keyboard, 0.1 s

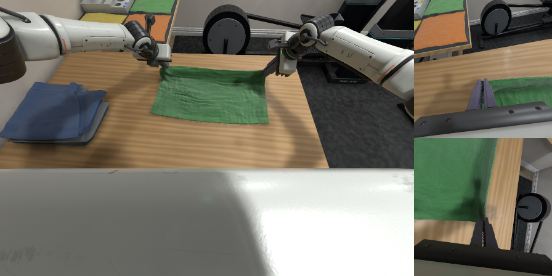R 252 464 553, -14 89 44, 7 -44 90, 3. L -189 467 610, 4 80 60, 100 0 -8, 6. Base. Head 0 63. Camera 1324, 0 89 45, 100 0 0

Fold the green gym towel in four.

R> a1 r8 s6 L> a1 r8 s7
